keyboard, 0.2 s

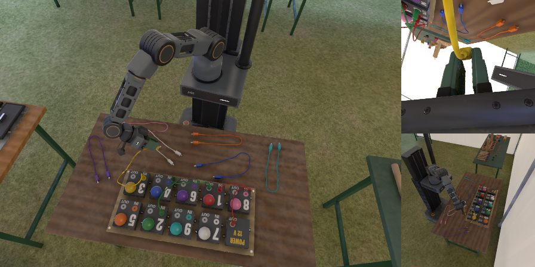R -170 894 505, 74 67 -2, -34 41 85, 13. Base. Camera 1058, 3 84 53, 100 -3 0

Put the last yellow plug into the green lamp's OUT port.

> d1 r21 s16 k9 q4 j7 x13
